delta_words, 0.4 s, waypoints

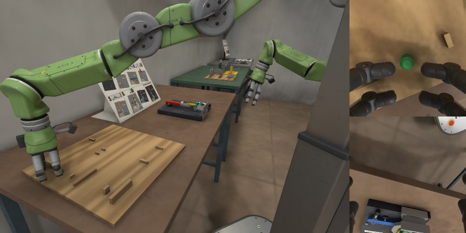R 369 280 929, -35 94 1, -2 0 -100, 126, tips 18 -74 147, 18 74 147, -18 74 147, -18 -74 147. L -358 370 444, 1 100 0, 56 0 -83, 26, tips 19 21 131, 18 -21 131, -18 -20 130, -18 21 131. Base. Camera 391, 0 39 92, 100 -1 0

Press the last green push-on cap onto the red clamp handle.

R right 0 L down 2 away 1 tipaway 0 open 1t500500500i500500500m500499500r500500500 B500500500
